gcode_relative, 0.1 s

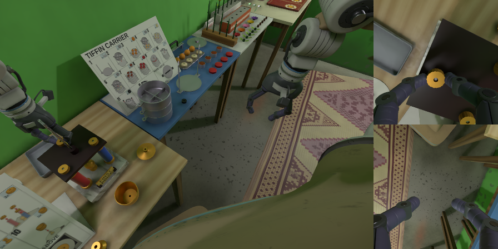R 270 -403 221, 6 7 -100, 79 61 9, 45, tips 0 -31 146, 0 31 147. L 499 178 177, 0 0 -100, -54 -84 0, 20, tips 0 19 145, 0 -18 146. Base. Camera 85 -37 625, 52 -28 -81, -48 -88 0

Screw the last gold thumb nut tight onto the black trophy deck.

T1 G91 G1 X0.0 Y0.0 Z0.0 A0.0 B0.0 C0.0 S45.1
T2 G91 G1 X-0.4 Y-0.5 Z-0.2 A0.0 B0.0 C0.0 S5.6
